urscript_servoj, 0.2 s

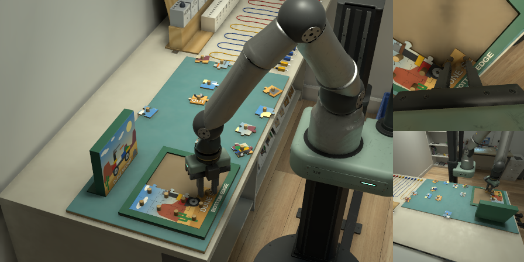R joints 19 33 -35 130 43 28 52, 286 -290 39, 0 0 -100, -63 78 0, 28. Torso joints 515. Camera 1342 67 1115, -74 -27 -62, -34 94 -1
servoj([0.3275, 0.5792, -0.6175, 2.2759, 0.7422, 0.4864, 0.9158])
rq_move(191)
set_torso([0.515])

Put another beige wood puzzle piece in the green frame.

servoj([0.2968, 0.5495, -0.6599, 2.2771, 0.7021, 0.5173, 0.9450])
